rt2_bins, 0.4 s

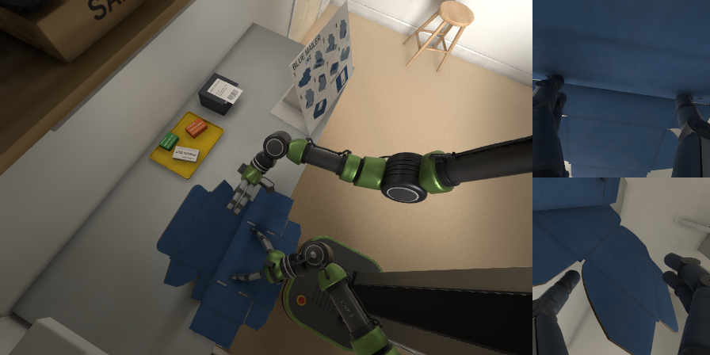R 598 23 904, 9 98 -16, -34 18 92, 100, tips 0 -59 145, 12 58 146, -12 58 146. L 496 111 819, 81 1 -59, -6 100 -6, 126, tips 0 76 145, 12 -74 147, -12 -74 147. Base. Camera 470 178 1617, 10 -38 -92, -89 -45 9

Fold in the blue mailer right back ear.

0 127 97 128 128 128 127 52 128 128 128 128 128 128 128 128 128 129 93 128 128 128 125 29 128 127 129 128 129 128 128 128 128 128 128 128
